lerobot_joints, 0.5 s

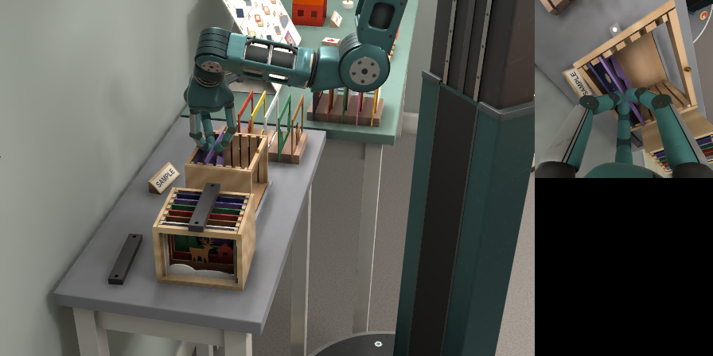R joints 29 5 96 -39 -87 -114, 350 -235 929, -3 -1 -100, 15 99 -2, 0, tips 0 -6 152, 10 6 152, -6 4 152. Torso joints 841. Base. Camera 897 1056 1673, -40 -76 -51, -89 46 0
{"j1.pos": 29.4, "j2.pos": 5.4, "j3.pos": 96.4, "j4.pos": -38.6, "j5.pos": -86.9, "j6.pos": -114.1, "grip.pos": 0, "thumb_x.pos": 0.0, "thumb_y.pos": -6.3, "thumb_z.pos": 152.2, "index_x.pos": 9.7, "index_y.pos": 5.6, "index_z.pos": 152.3, "middle_x.pos": -6.2, "middle_y.pos": 3.6, "middle_z.pos": 151.6, "t1.pos": 841.3, "forward.pos": 0.0, "left.pos": 0.0, "turn_left.pos": 0.0}

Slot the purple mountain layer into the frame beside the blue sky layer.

{"j1.pos": 29.4, "j2.pos": 5.5, "j3.pos": 98.3, "j4.pos": -38.5, "j5.pos": -88.5, "j6.pos": -115.5, "grip.pos": 12, "thumb_x.pos": 0.0, "thumb_y.pos": -19.3, "thumb_z.pos": 152.1, "index_x.pos": 18.5, "index_y.pos": 10.9, "index_z.pos": 152.3, "middle_x.pos": -16.1, "middle_y.pos": 9.2, "middle_z.pos": 151.5, "t1.pos": 841.4, "forward.pos": 0.0, "left.pos": 0.0, "turn_left.pos": 0.0}
